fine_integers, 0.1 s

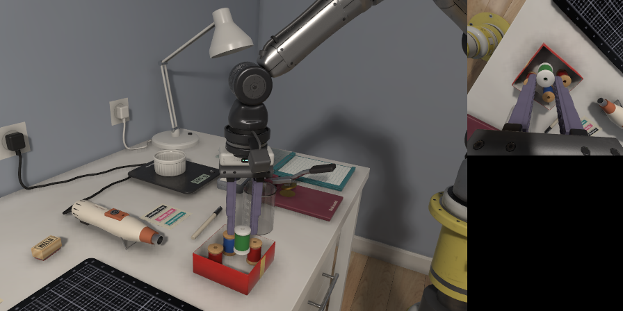R 358 299 104, 0 1 -100, 83 56 1, 26. Camera 125 757 432, 45 -81 -37, -87 -49 3
35788,29914,10356,14651,27784,121,2647

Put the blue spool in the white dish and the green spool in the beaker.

36381,27739,14056,16452,26789,-67,1660
